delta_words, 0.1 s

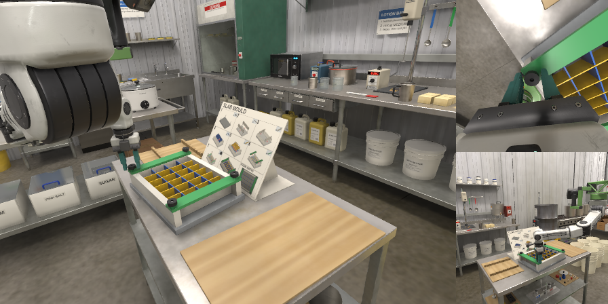R -402 419 907, 0 100 0, 97 0 23, 38. Base. Camera 526, -3 39 92, 100 7 0

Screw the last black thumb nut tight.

R up 1 near 1 ccw 2 B500500500
